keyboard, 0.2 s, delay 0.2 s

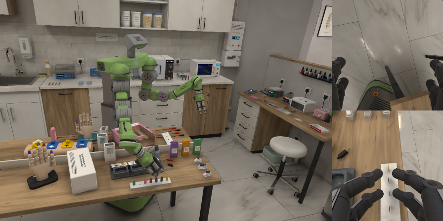R -6 743 977, 60 78 19, 25 4 -97, 14, tips 19 -15 147, 18 15 146, -18 15 147, -18 -15 146. L 331 696 1737, 25 96 -10, 0 -10 -99, 126, tips 18 74 147, 18 -74 147, -18 -74 147, -18 74 147. Base. Camera 836, 2 38 93, 100 -5 0

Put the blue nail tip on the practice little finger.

R> f5
